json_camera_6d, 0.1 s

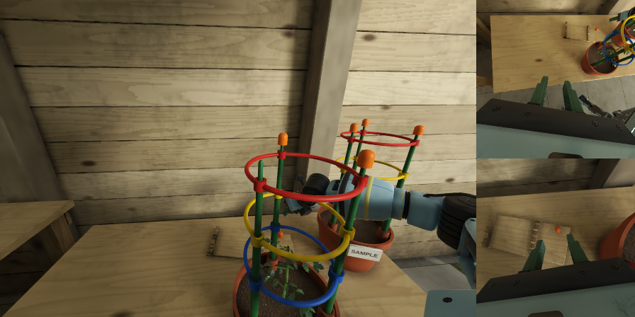R 220 222 719, -15 62 77, 96 -10 26, 44. L -300 74 126, 13 59 80, 97 8 -22, 30. Base. Head -40 19. Camera 1307, 0 -94 -33
{"right": {"position": [0.220, 0.222, 0.719], "rotation": [-0.241, -0.779, 0.578, 0.959, -0.101, 0.263], "gripper": 0.044}, "left": {"position": [-0.300, 0.074, 0.126], "rotation": [0.193, -0.807, 0.558, 0.972, 0.080, -0.220], "gripper": 0.030}, "base": [0.000, 0.000, 0.000], "head": [-0.698, 0.340]}

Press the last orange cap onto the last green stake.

{"right": {"position": [0.212, 0.265, 0.761], "rotation": [-0.166, -0.802, 0.574, 0.980, -0.071, 0.184], "gripper": 0.044}, "left": {"position": [-0.300, 0.074, 0.126], "rotation": [0.193, -0.807, 0.558, 0.972, 0.079, -0.221], "gripper": 0.030}, "base": [0.000, 0.000, 0.000], "head": [-0.698, 0.340]}
